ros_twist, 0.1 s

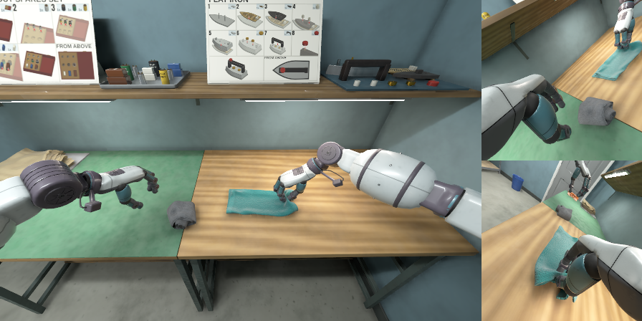R 736 -194 821, 5 5 -100, 5 100 5, 2, tips 23 48 151, 30 71 154, 6 70 152. L 648 328 928, 19 -9 -98, -88 42 -21, 44, tips 22 -26 153, 30 -90 154, 6 -91 154. Base. Head 0 37. Camera 224 0 1402, 80 0 -60, 0 -100 0

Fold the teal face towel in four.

right_twist: {linear: {x: 0.001, y: 0.054, z: 0.077}, angular: {x: -0.40, y: -0.14, z: -0.07}}
right_gripper: {position: 0.000}
right_thumb: {thumb_x: 0.000, thumb_y: 0.000, thumb_z: 0.000}
right_index: {index_x: -0.009, index_y: -0.013, index_z: -0.007}
right_middle: {middle_x: 0.000, middle_y: 0.000, middle_z: 0.000}
left_twist: {linear: {x: 0.000, y: 0.000, z: 0.000}, angular: {x: 0.00, y: 0.00, z: 0.00}}
left_gripper: {position: 0.045}
left_thumb: {thumb_x: 0.000, thumb_y: 0.000, thumb_z: 0.000}
left_index: {index_x: 0.000, index_y: 0.000, index_z: 0.000}
left_middle: {middle_x: 0.000, middle_y: 0.000, middle_z: 0.000}
cmd_vel: {linear: {x: 0.000, y: 0.000}, angular: {z: 0.00}}
head: {pan: 0.00, tilt: 0.00}
